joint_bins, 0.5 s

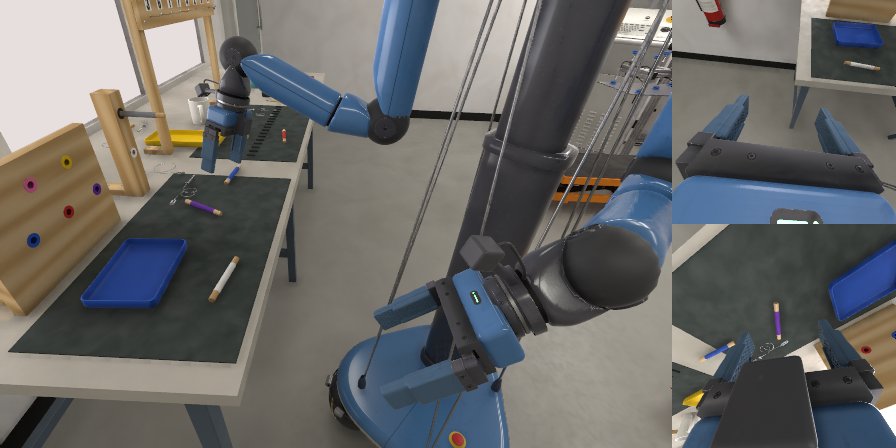R joints 55 -3 118 9 -101 -165, 324 -505 150, 26 -11 -96, 89 40 20, 94. L joints -5 -17 116 38 -58 124, 462 65 158, 59 -57 -57, -75 -66 -11, 94. Torso joints 815. Base. Camera 679 169 489, -61 -55 -57, -69 73 4

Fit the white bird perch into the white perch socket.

128 128 128 128 128 128 255 128 128 128 128 128 128 255 128 143 116 130
